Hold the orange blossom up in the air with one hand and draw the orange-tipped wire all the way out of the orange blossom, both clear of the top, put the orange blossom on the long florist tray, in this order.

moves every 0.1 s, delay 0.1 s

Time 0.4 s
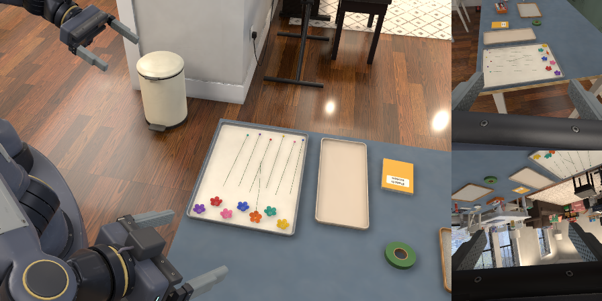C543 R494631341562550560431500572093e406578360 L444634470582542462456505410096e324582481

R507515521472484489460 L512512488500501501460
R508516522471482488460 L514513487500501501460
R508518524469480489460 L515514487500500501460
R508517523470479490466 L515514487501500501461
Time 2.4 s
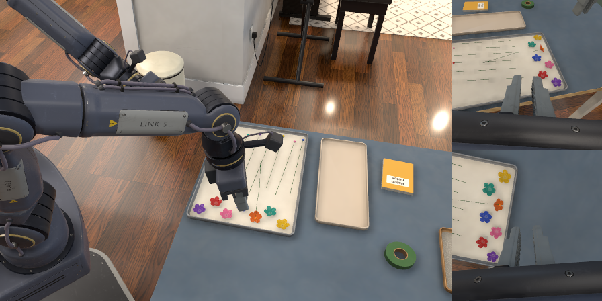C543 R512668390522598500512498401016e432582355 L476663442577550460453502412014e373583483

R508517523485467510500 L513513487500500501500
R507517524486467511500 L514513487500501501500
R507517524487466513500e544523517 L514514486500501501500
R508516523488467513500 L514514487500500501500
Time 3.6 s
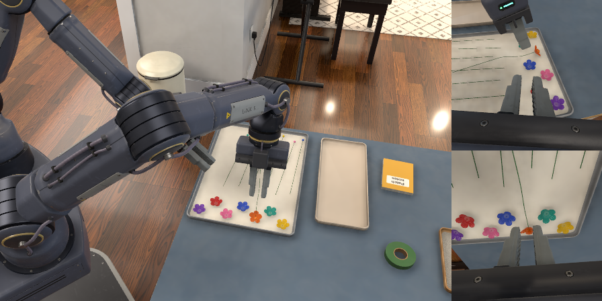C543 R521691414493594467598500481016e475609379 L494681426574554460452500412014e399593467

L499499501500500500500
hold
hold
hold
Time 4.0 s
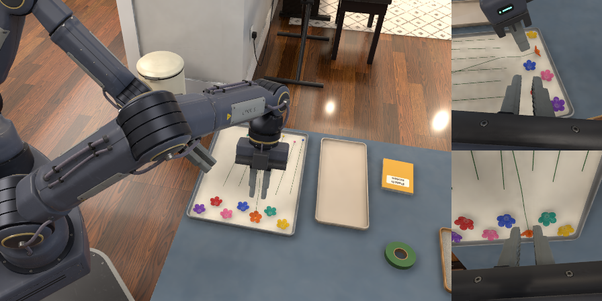C543 R521692414493594467598500481016e475609379 L495680426574554460452500412014e399593467

hold
R499498500
R498498500 L498498500
R498498500
L498499500
hold
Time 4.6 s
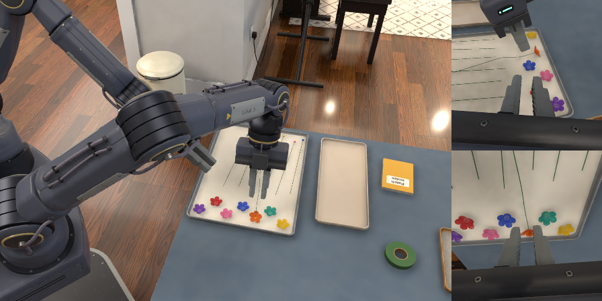C543 R521691414494594467598500481016e475609379 L494680426574554460452500412014e399592467

hold
R499504503
R500509506
R500513508500499500500
R500514508
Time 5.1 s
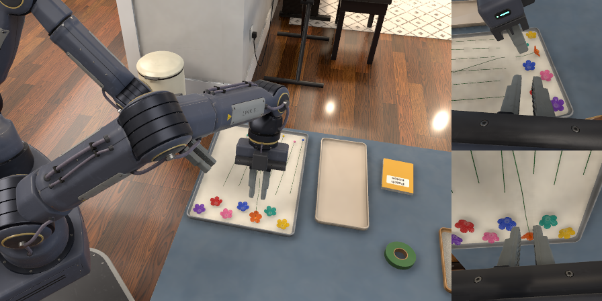C543 R521694416493594467598500481016e476611381 L494680426574554460452500412014e399592467

R500513505500499500500
R500511503
R499508501
R499506500500500499484
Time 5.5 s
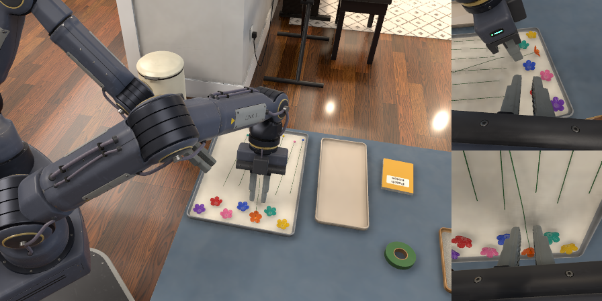C543 R522700418494594467598500482016e478614382 L494680426574554460452500412014e399592467

hold
R499500500500500500500
hold
hold
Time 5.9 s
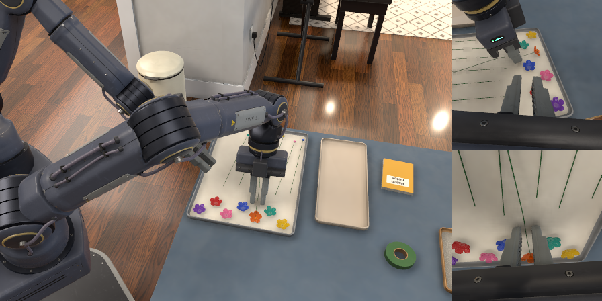C543 R522701418494594467598500482000e478614383 L494680426574554460452500412014e399592467

hold
R498498500499500500500 L498499500
R498494500497500500500e502503502 L497498501
R499487500495500501500 L496497501
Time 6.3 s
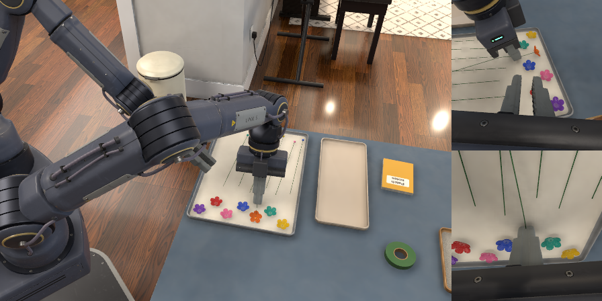C543 R521701417494594466598500482000e479614383 L494680426574554460452500412014e398592467

R499481500493500501500 L495497501500500499500
R498476501490502502500 L494496502499500499500
R497477500490507502500 L494496502499500499500
R496481500492513502500 L494496502499500499500
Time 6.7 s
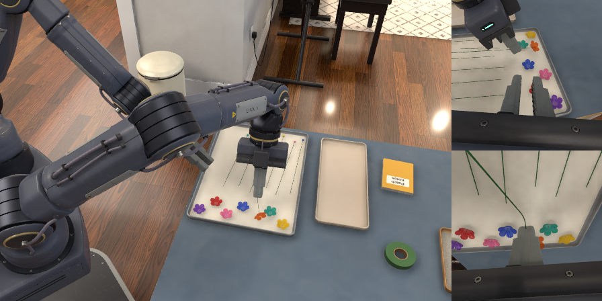C543 R521692418491589455598500480000e478615389 L493679427574553459452500412014e397591467

R494485499495519502500 L493496502
R492487500497525501500 L493495502500500498500
R491489500497528501500 L494495502499500498500
R491490499498529502500 L494496501
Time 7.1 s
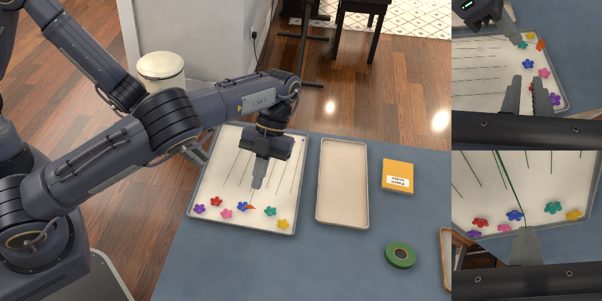C543 R519686417475586455587500451000e479617391 L490677428575552459452500412014e395589466

R492491499498530502500 L494496503499500499500
R492490500498530502500 L493496502
R491490500498529502500 L493496502500500498500
R491490499499530502500 L493496502
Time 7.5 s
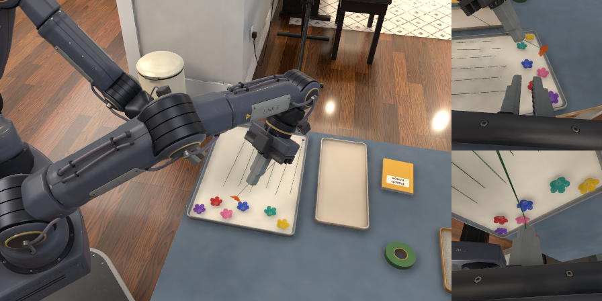C543 R516683417455583468558500418000e481619389 L488676428576550458452500412014e392588467

R491490499499529502500 L493496501499500499500
R491490499499530502500e500497480 L494495502
R491490500500530502500 L494495502499499499500
R492490500500529502500 L495496501499499498500
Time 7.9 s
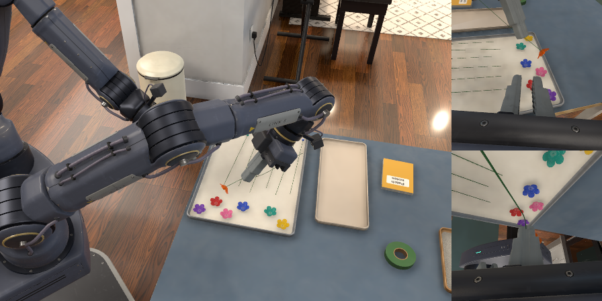C543 R513679417443581489518500402000e480617381 L486674429577549458452500412014e390587467

R491489500500529502500 L498497499
R491490500500529502500 L503498498
R491490499501529502500 L508498495
R492490500501528502500 L511499493
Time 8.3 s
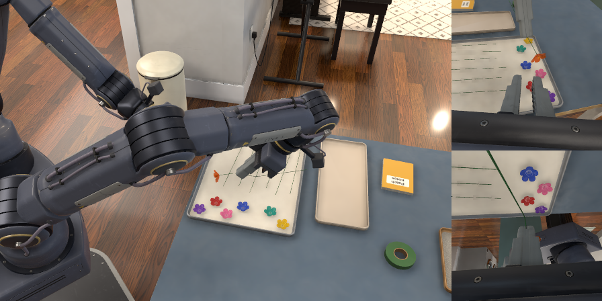C543 R510675417441580515475500403000e475610371 L486674428578547458453500412014e391587466

R494492500501523502500 L510499494
R495494500501516502500 L507499496
R496496500501508501500 L503499498
R498497500500503500500
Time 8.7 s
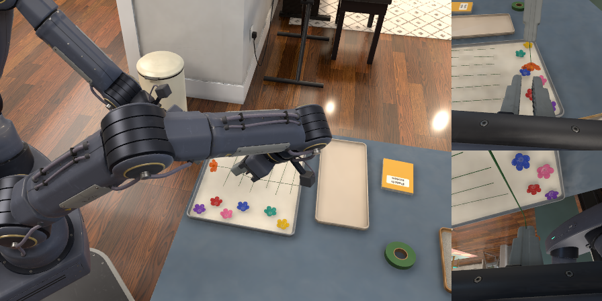C543 R508672417446578533448500415000e470605366 L491674426578547458453500412014e393589465

R499499500
hold
hold
hold
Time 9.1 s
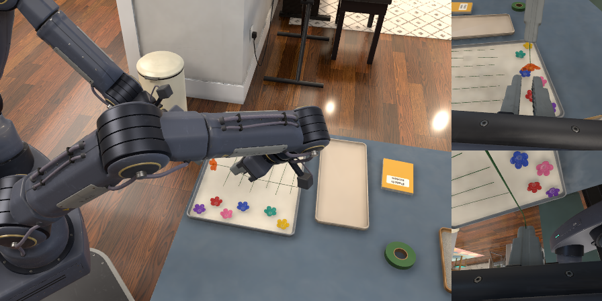C543 R508672416447578533447500415000e470605366 L491674426578547458453500412014e393589465

hold
hold
hold
hold
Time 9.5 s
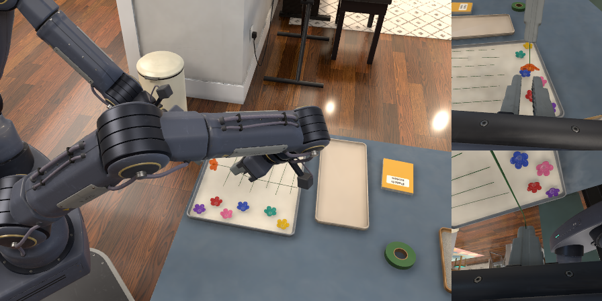C543 R508672416447578533447500415000e470605366 L491674426578547458453500412014e393589465

hold
hold
hold
hold
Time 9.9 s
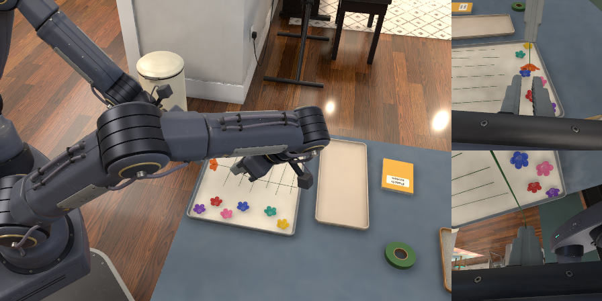C543 R508672416447578533447500415000e470605366 L491674426578547458453500412014e393589465

hold
hold
hold
hold
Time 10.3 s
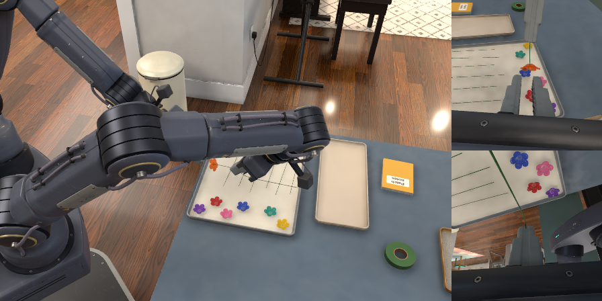C543 R508672416447578533447500415000e470605366 L491674426578547458453500412014e393589465

hold
hold
hold
hold
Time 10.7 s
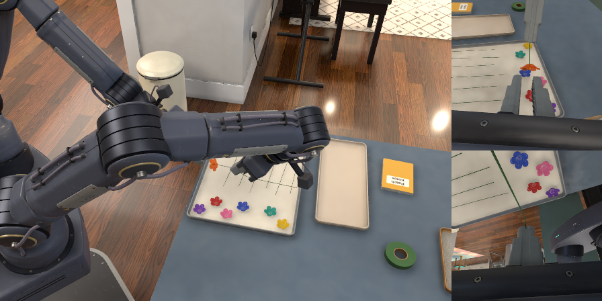C543 R508672416447578533447500415000e470605366 L491674426578547458453500412014e393589465

hold
hold
hold
hold
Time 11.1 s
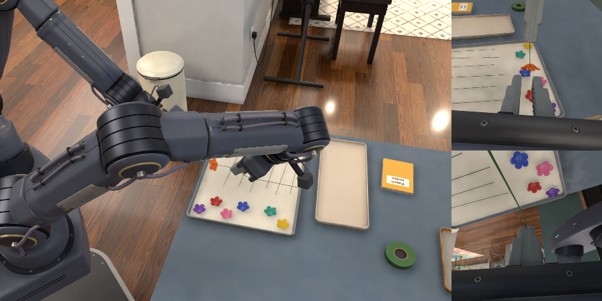C543 R508672416447578533447500415000e470605366 L491674426578547458453500412014e393589465

hold
hold
hold
hold
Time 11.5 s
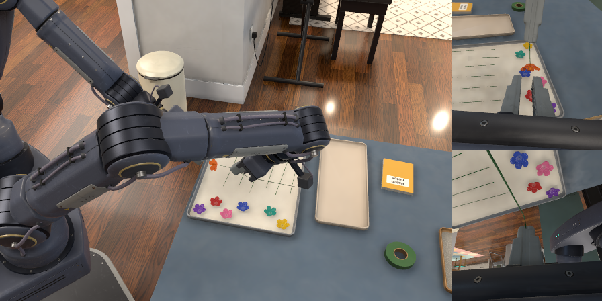C543 R508672416447578533447500415000e470605366 L491674426578547458453500412014e393589465

hold
hold
hold
hold
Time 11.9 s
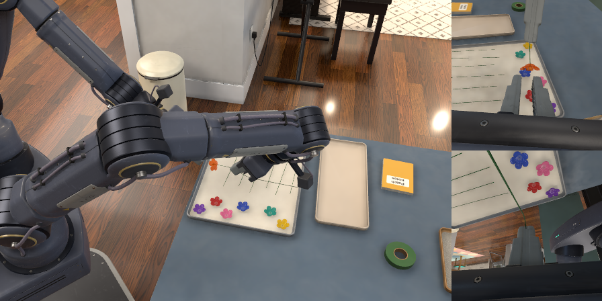C543 R508672416447578533447500415000e470605366 L491674426578547458453500412014e393589465

hold
hold
hold
hold
